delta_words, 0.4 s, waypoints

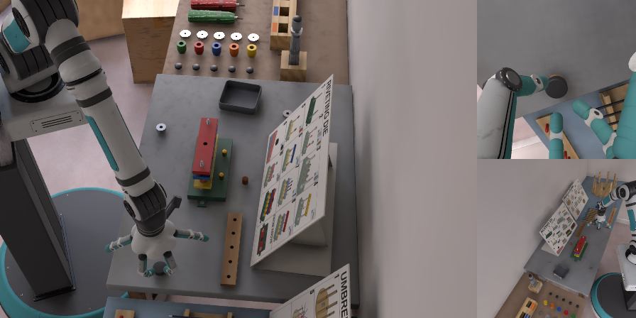R -191 1289 715, 0 100 1, 13 1 -99, 44, tips 0 -30 147, 113 -37 129, 17 24 146, -18 24 147, -113 -37 129. Base. Camera 1346, 0 79 62, 100 0 0

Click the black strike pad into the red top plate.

R left 1 down 26 near 1 tipaway 0 close 1t500501500i500500500m500500500r500499500l499500500 B500500500
